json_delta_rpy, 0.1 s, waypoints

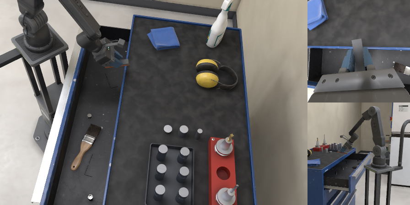R 351 176 1000, 36 56 -75, 82 -57 -3, 24. Camera 1051 -367 2084, -35 41 -84, 65 76 10

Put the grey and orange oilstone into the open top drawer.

{"arm": {"position": {"x": 13.3, "y": -43.8, "z": -1.3}, "rotation": {"roll": 2.3, "pitch": 0.9, "yaw": -21.1}, "grip": 0.00}}
